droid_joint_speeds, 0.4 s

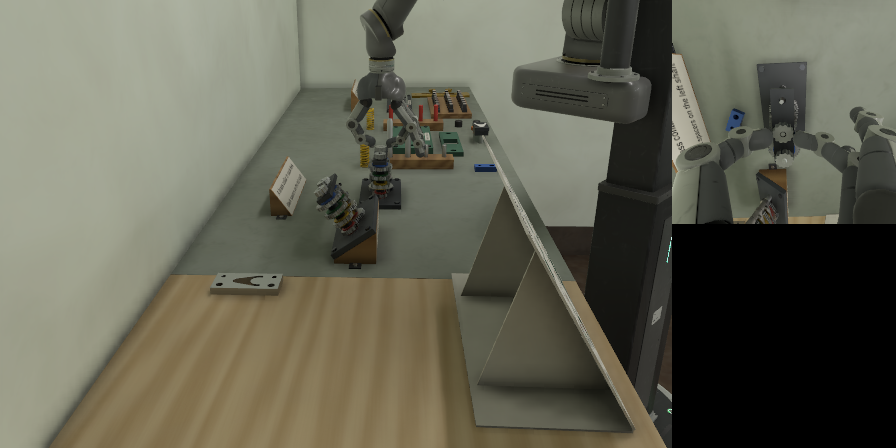R joints -84 51 -58 120 49 55 114, 430 268 128, 0 0 -100, -80 -59 0, 24, tips 0 -26 159, 30 95 176, 0 22 161, -30 95 176. Torso joints 866. Base. Camera -600 1374 552, 68 -63 -38, -69 -73 -3

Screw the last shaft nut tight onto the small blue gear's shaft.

[0.35, -0.32, 0.46, 0.00, -0.36, -0.40, -1.63, 0.83, 0.000, 0.002, -0.003, 0.000, 0.064, -0.040, 0.000, 0.003, -0.003, 0.000, 0.068, -0.041, 0.000, 0.000, 0.000, 0.000]
